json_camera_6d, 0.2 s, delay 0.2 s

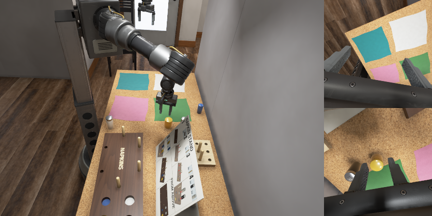R 19 24 1156, -7 76 65, -97 -20 13, 42. L -117 -640 1487, -7 76 65, 84 40 -37, 110. Base. Camera 934, 6 -76 -65
{"right": {"position": [0.019, 0.024, 1.156], "rotation": [-0.227, 0.621, -0.750, -0.972, -0.197, 0.131], "gripper": 0.042}, "left": {"position": [-0.117, -0.640, 1.487], "rotation": [0.541, -0.521, 0.660, 0.838, 0.396, -0.375], "gripper": 0.110}, "base": [0.000, 0.000, 0.000]}

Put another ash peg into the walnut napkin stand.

{"right": {"position": [0.101, 0.014, 1.176], "rotation": [-0.226, 0.622, -0.750, -0.972, -0.195, 0.132], "gripper": 0.042}, "left": {"position": [-0.117, -0.640, 1.487], "rotation": [0.541, -0.521, 0.660, 0.838, 0.396, -0.375], "gripper": 0.110}, "base": [0.000, 0.000, 0.000]}
